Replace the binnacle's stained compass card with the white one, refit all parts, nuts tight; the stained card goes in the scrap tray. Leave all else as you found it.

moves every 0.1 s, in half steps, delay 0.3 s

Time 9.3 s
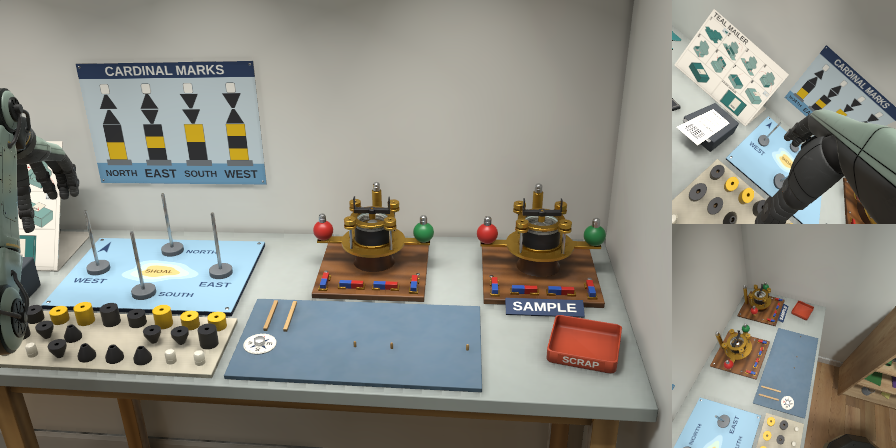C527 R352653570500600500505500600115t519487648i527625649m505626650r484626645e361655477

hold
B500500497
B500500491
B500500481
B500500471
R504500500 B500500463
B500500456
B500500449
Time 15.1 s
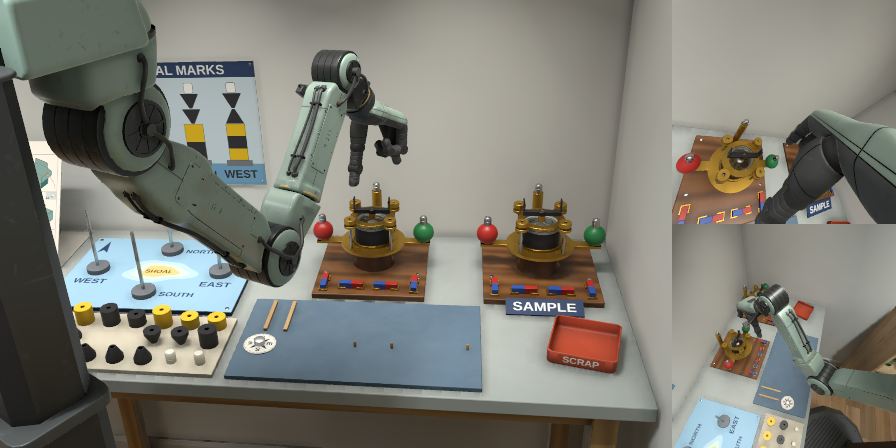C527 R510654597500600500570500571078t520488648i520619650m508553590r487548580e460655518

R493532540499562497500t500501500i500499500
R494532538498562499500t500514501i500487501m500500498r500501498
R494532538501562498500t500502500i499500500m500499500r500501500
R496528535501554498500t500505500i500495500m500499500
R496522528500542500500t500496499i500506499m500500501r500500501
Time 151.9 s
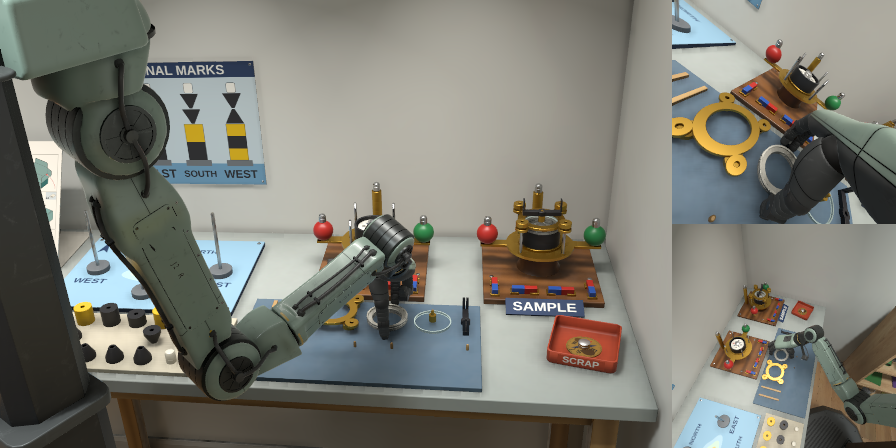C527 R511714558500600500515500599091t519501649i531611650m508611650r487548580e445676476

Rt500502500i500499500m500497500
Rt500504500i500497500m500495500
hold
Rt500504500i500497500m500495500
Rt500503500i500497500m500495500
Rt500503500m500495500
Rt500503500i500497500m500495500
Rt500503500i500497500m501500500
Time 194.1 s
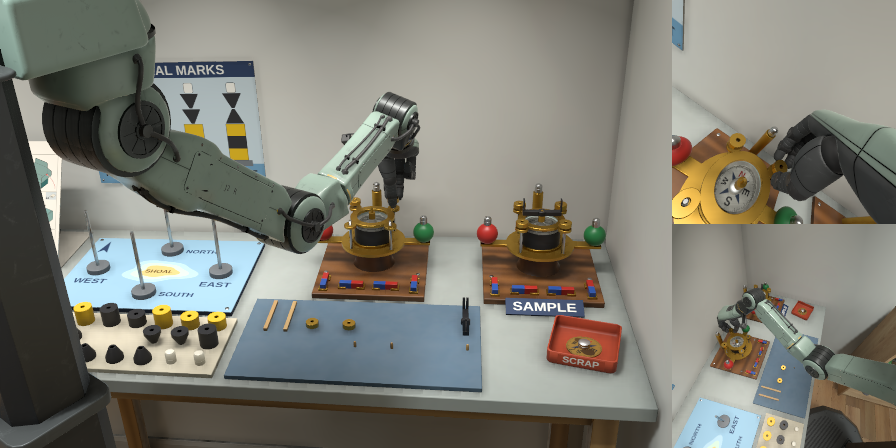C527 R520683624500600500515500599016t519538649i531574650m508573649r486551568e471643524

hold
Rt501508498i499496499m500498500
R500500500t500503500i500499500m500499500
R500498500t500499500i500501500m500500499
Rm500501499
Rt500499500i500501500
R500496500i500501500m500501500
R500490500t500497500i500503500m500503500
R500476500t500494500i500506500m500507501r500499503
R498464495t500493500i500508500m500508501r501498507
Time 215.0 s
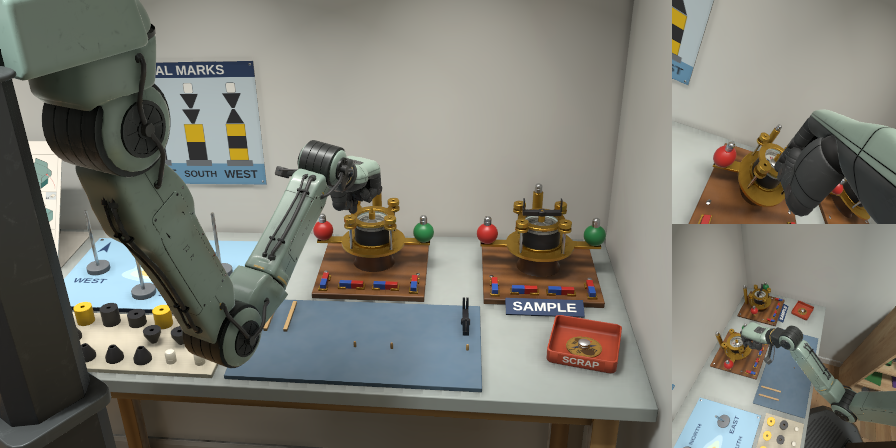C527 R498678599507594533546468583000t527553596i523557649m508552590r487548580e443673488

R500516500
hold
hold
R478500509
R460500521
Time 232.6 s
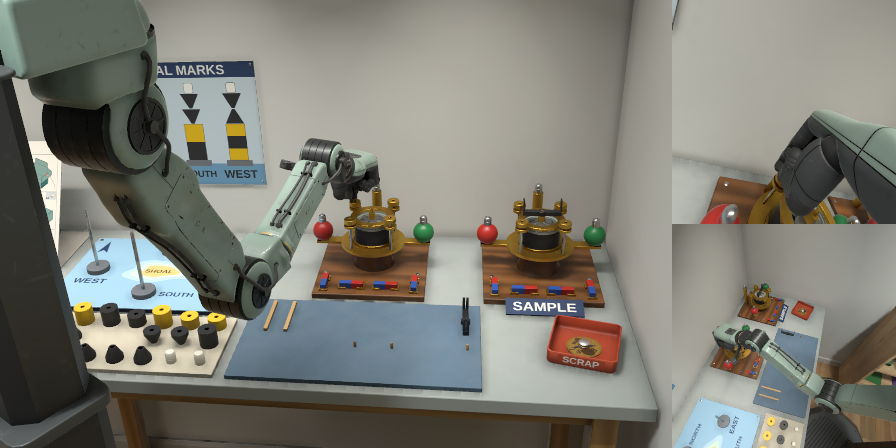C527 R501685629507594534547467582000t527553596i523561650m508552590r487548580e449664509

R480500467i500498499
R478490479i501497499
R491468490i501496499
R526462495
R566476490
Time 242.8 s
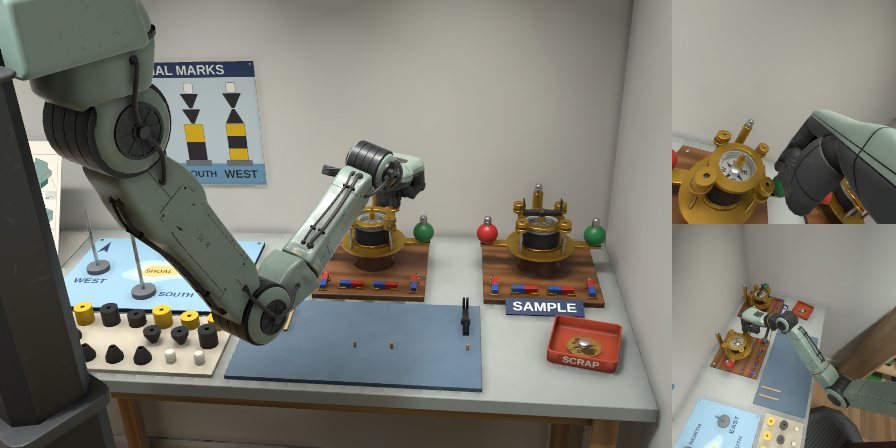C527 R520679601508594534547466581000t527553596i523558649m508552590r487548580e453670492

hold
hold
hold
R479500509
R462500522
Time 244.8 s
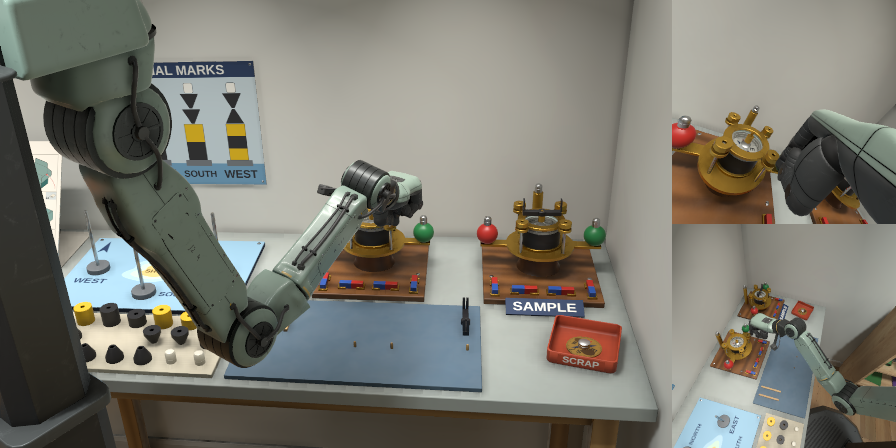C527 R517684596508594534548467581000t527553596i523558649m508552590r487548580e449672489

R539502521i500502501
R540498496
R536498479i499504501
R525500467
R515500459i500498499
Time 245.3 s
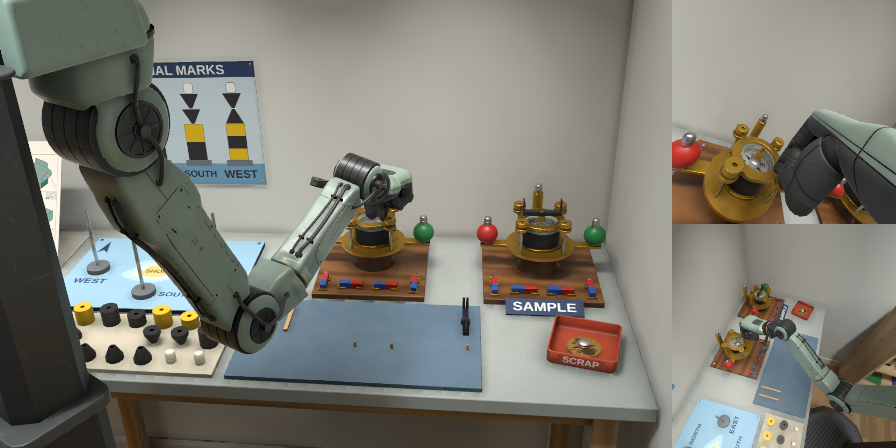C527 R515685606507594534547467582000t527553596i524554648m508552590r487548580e452669495

R493500461i501494498
R472498472i501495499
R462500494
R462502516i500501500
R473502539i500501500
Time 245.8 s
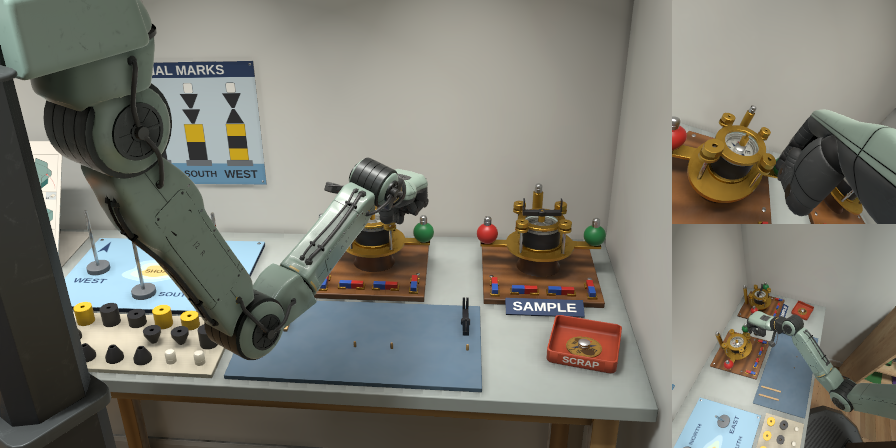C527 R520684597507594534547467582000t527553596i523559649m508552590r487548580e451671490

R489500551
R514500544i500502501
R536502522i499505502
R542500501i499503501
R539500482i499504501
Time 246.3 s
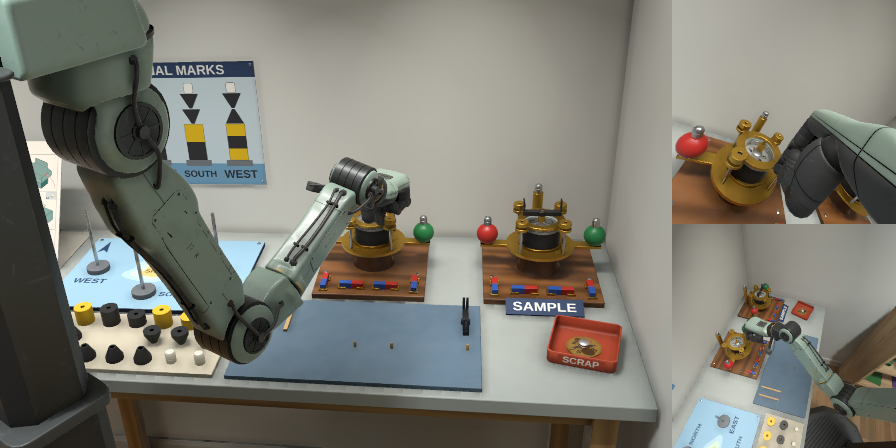C527 R513684603507594534547467582000t527551597i524554648m508552590r487548580e450670494

R530500466
R516500457
R491500460
R472498472i500499500
R463500495
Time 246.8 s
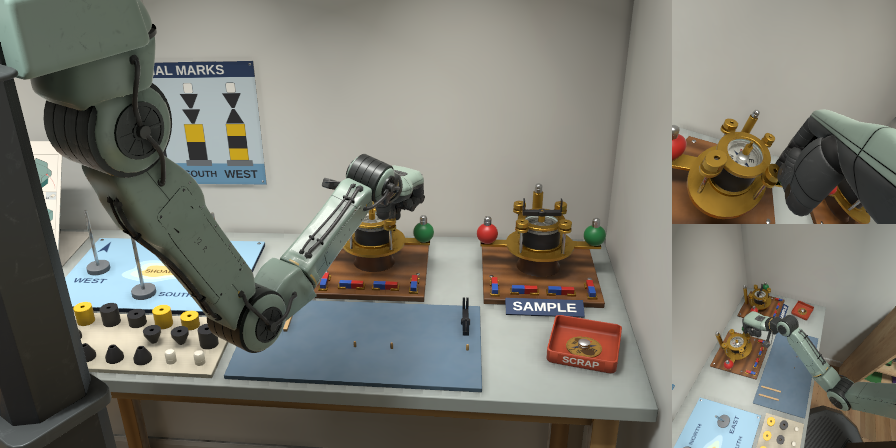C527 R521685603507594534547467582000t527553596i523561650m508552590r487548580e454669494

R464502516
R473502539
R489502551
R514502542i499505502
R536502522i499506502
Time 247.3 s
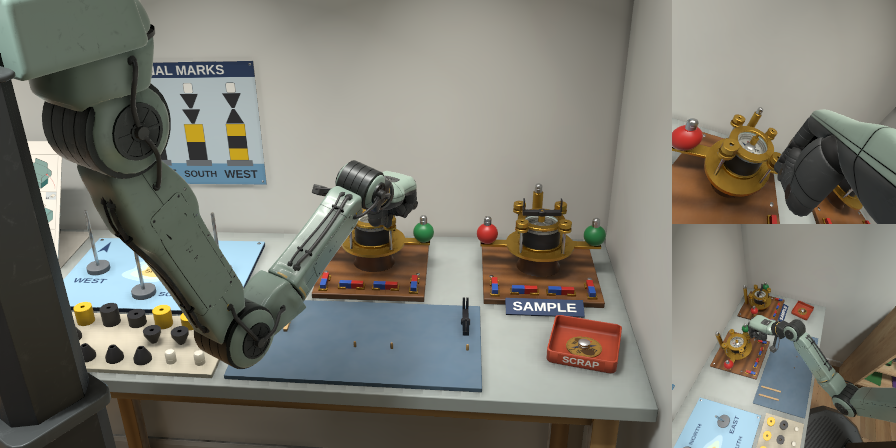C527 R514685598507594534547467582000t527553596i524555648m508552590r487548580e449672491

R540500500i499506502
R537500482i499505501
R530500466
R516500457
R493500461
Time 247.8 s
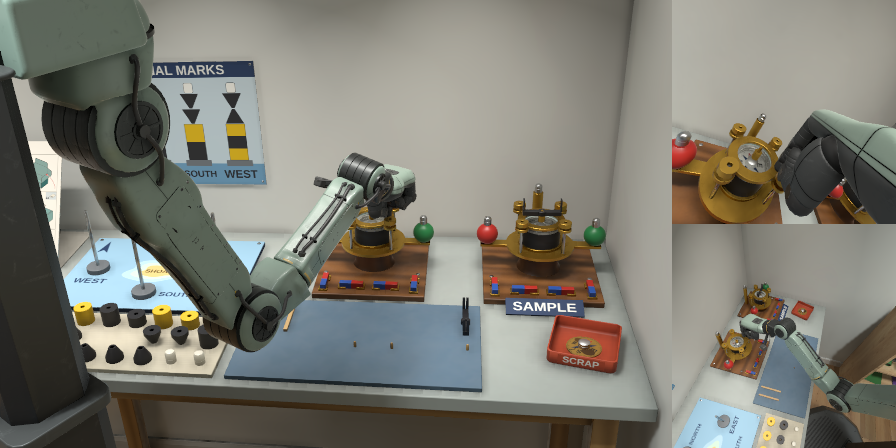C527 R517685606507594534547467582000t527553596i523559650m508552590r487548580e452669495

R475500471i500499500
R480502484
Ri500501500
R502500501i500499500
hold
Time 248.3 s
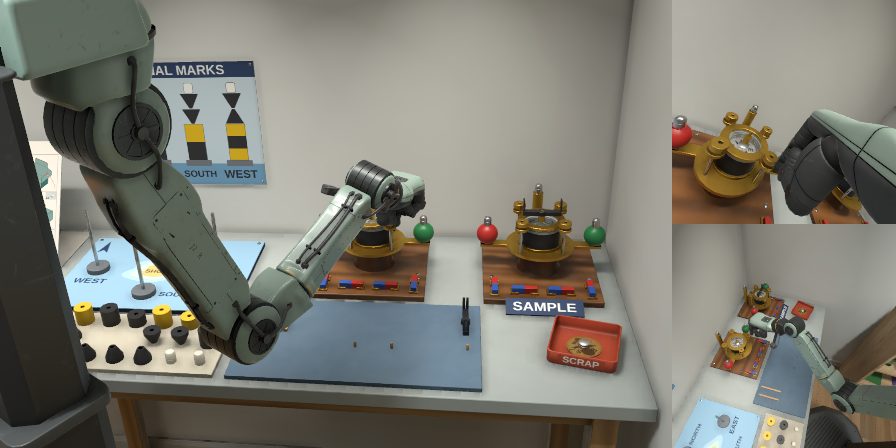C527 R518685596507594534547467582000t527553596i523558649m508552590r487548580e450672489

hold
hold
hold
hold
hold
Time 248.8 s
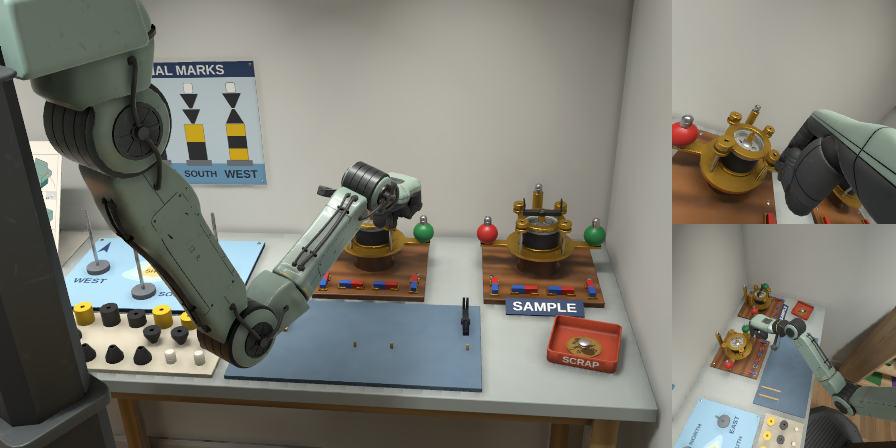C527 R518685596507594534547467582000t527553596i523558649m508552590r487548580e450672489

hold
R482500508
R467500520
R470500540i500501500
R487502553i500501501
R512502541i499504502
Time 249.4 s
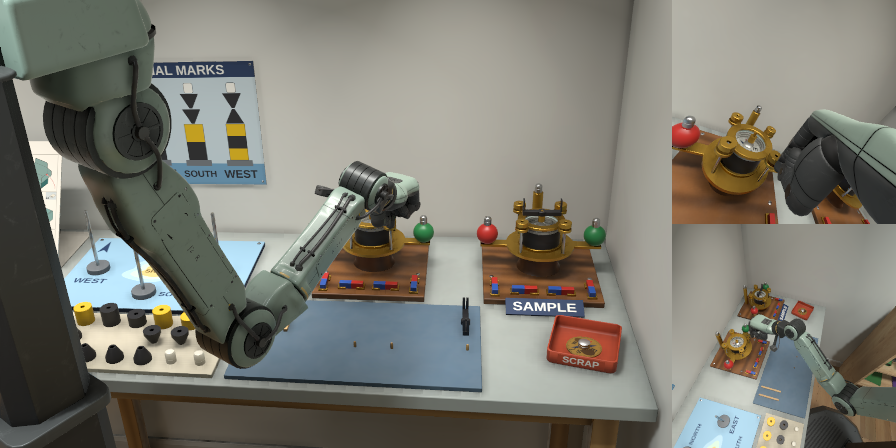C527 R516685596507594534547467582000t527553596i524555648m508552590r487548580e450672489

R535504520
R541500498i499506502
R537500480i499505502
R526500465i500501500
R514500458i500499500
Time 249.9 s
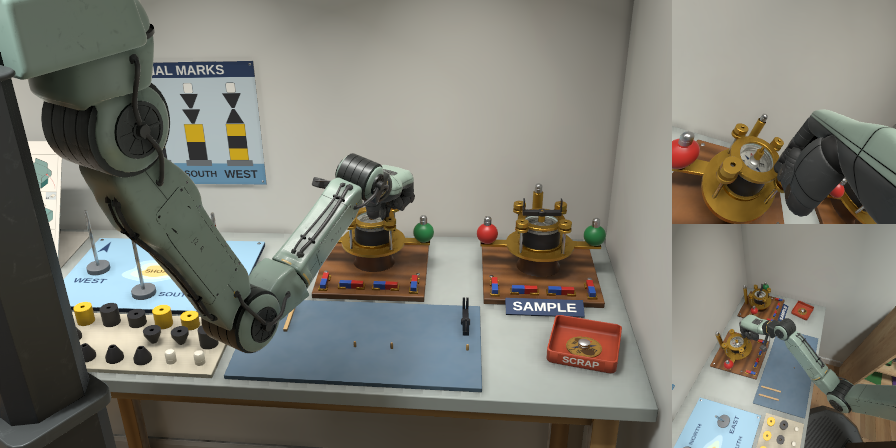C527 R517685606507594534547467582000t527553596i523560650m508552590r487548580e453669495

R490500464i500497499
R471500474
R463500495i500499500
R462500516
R470502540
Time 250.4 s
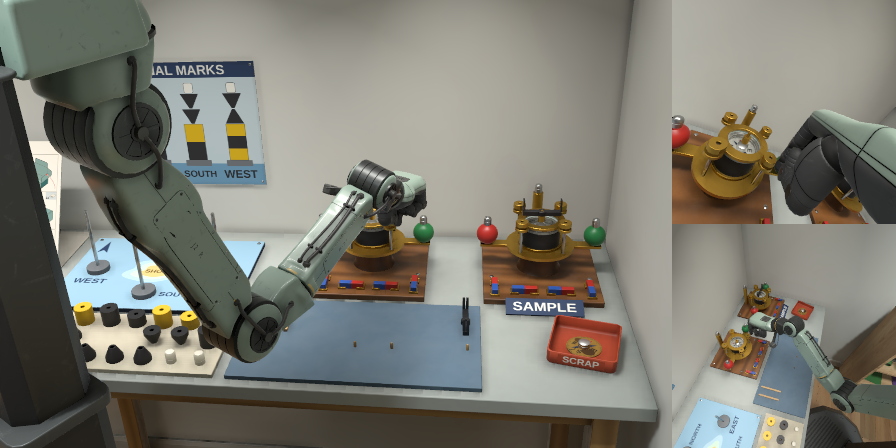C527 R519685596507594534547467582000t527553596i523558649m508552590r487548580e451671490

R486502555
R498500551i499504502
R506500536
R502482518499498502500i500501500
R499462504497496501500i500501500
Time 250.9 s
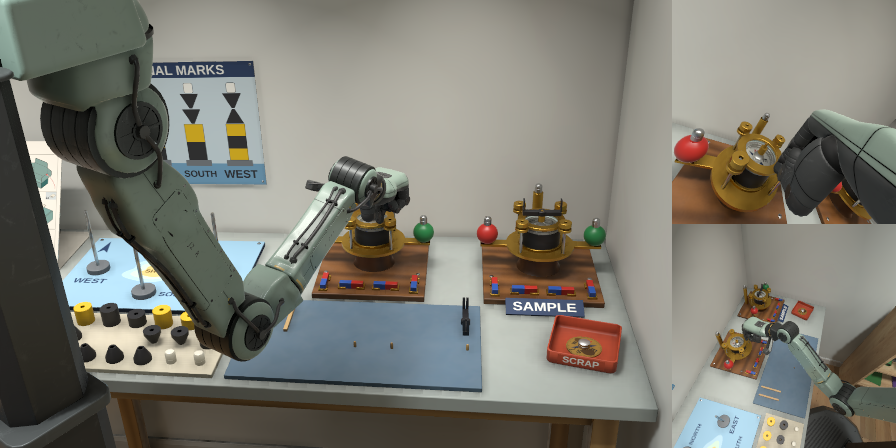C527 R512685604507594534547467582000t527553596i523556648m508552590r487548580e449671492

R494460500489490500500
R489470502481482499500
R487478506478478500500
R488484504476478502500
R486484503476478502500
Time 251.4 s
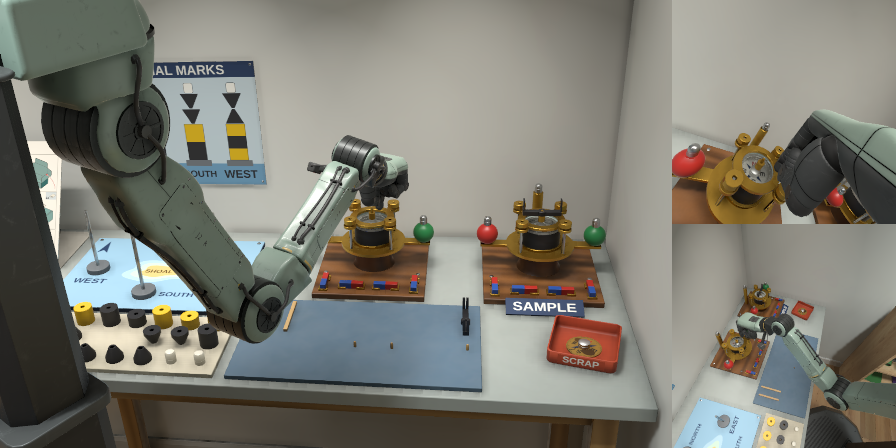C527 R512678607505596528542472586000t527552597i523556649m508552590r487548580e453668499

R486484503478478502500
R486484503478478502500
R489486502480480501500
R493492502489488500500
R497498501496496500500
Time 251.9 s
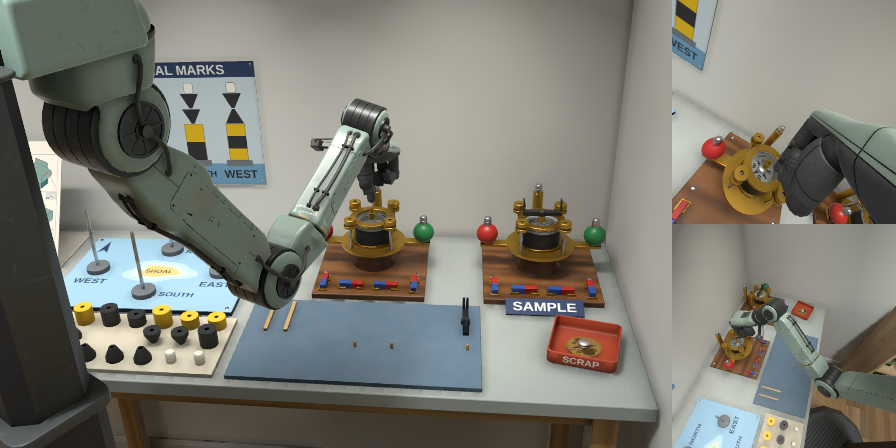C527 R508674607500600507523493597000t527552597i523556649m508552590r487548580e460660510

hold
hold
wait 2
R500502500
hold
hold
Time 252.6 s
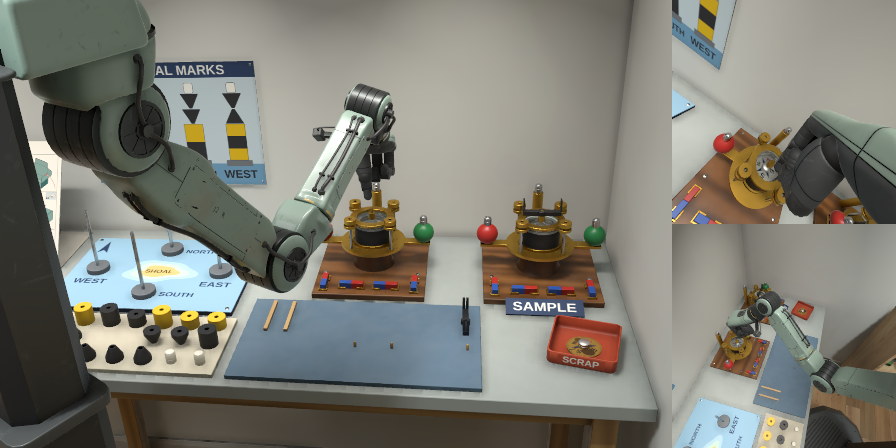C527 R507673608500600500515500599000t527552597i523556649m508552590r487548580e463655515

hold
Rt500501503i499506502m500500501
Rt499498521i498520505m500501514
R500500500t496479545i500543505m499516539
Rt494451547i505555500m499551554
Rt494440528i507543497m501567542
Rt496455507i506525496m502548518
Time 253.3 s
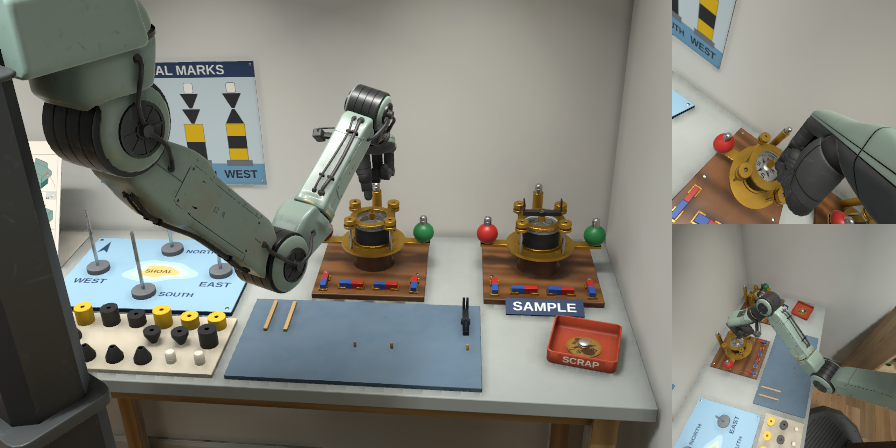C527 R507673608500600500515500599000t526552610i522569652m508552599r487548580e463655515

Rt499480499i504513497m501522502
Rt500493498i503512497m501511500
hold
Rt500501500i501504498m500499500
R506500507500492500500t500508501i500497500m500492500
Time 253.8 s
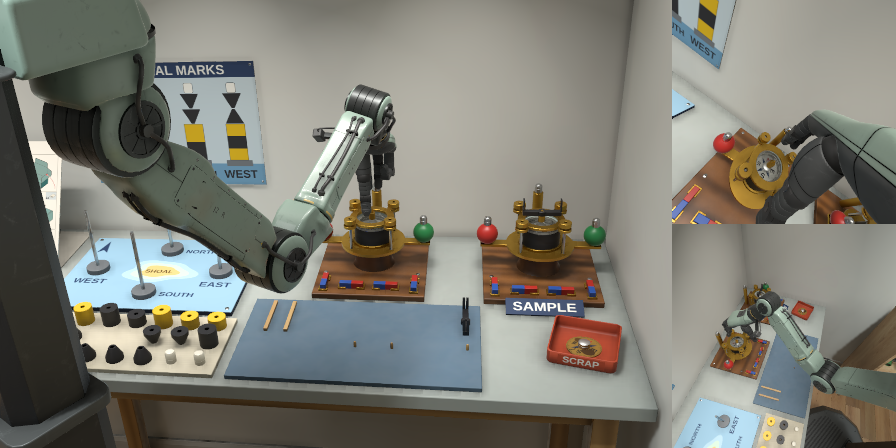C527 R507673608500600500515500599109t520489648i529617652m508619649r487548580e463655515

R514498518500480500500t500511501i500493500m500489500
R521498525500470500500t500512501i500494499m500489500
R524496526500468500500t499511500i500495498m500489500
R524496526502468501500t499511500i500494499m500489500
R522498527502468501500t500511500i500492500m500489500
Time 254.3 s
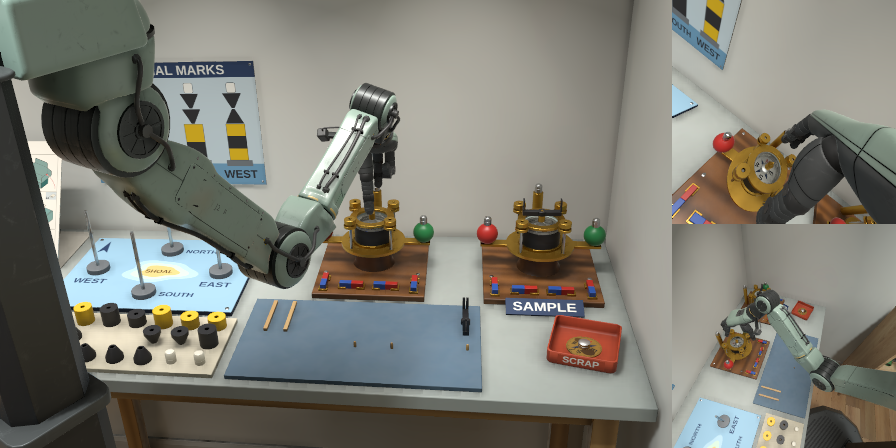C527 R508673609500600500508500600102t520495649i530617652m508616650r487548580e465653516

R522498527500468500500t500511500i500490500m500489500
R524498528500468500500t500510500i500489500m500489500
R522500526502470501500t500509500i500489500m500489500
R521502523503474499500t500509500i500489500m500489500
R516506519501478498500t500509500i500490500m500489500
